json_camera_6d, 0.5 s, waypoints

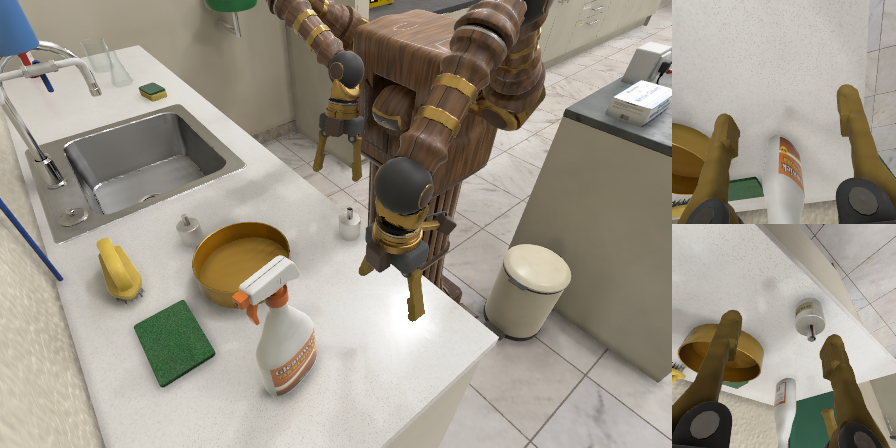R 3 -123 867, -8 88 47, 90 27 -34, 82. L 88 105 626, 2 73 68, 62 53 -59, 100. Camera 636, -2 -73 -68
{"right": {"position": [0.003, -0.123, 0.867], "rotation": [0.426, -0.391, 0.816, 0.901, 0.268, -0.342], "gripper": 0.082}, "left": {"position": [0.088, 0.105, 0.626], "rotation": [0.788, -0.431, 0.439, 0.615, 0.528, -0.585], "gripper": 0.100}}

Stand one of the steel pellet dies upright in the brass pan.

{"right": {"position": [0.038, -0.083, 0.853], "rotation": [0.291, -0.327, 0.899, 0.952, 0.194, -0.237], "gripper": 0.079}, "left": {"position": [0.088, 0.105, 0.626], "rotation": [0.788, -0.430, 0.440, 0.615, 0.528, -0.585], "gripper": 0.100}}
